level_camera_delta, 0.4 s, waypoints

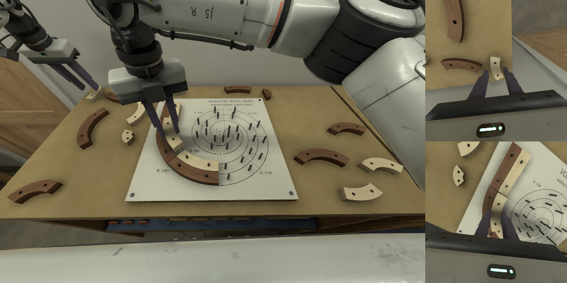R -119 289 259, 0 100 0, 92 0 39, 28. L -493 316 513, 0 97 26, -100 0 -1, 44. Base. Head -2 53. Camera 367, 0 80 60, 100 0 0

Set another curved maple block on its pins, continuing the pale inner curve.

R500510500500500500488 L501525501501500499500 B500500500
